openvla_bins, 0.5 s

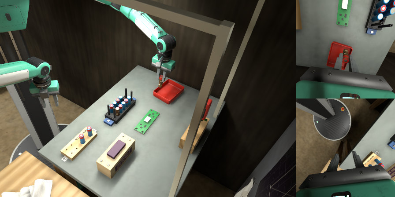R -453 26 1036, -6 72 70, 97 -12 20, 45. L 70 -108 1188, -7 71 70, -85 -41 33, 20. Camera 903, 6 -71 -70

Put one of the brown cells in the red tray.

128 128 128 128 128 128 104 162 166 178 128 128 128 0
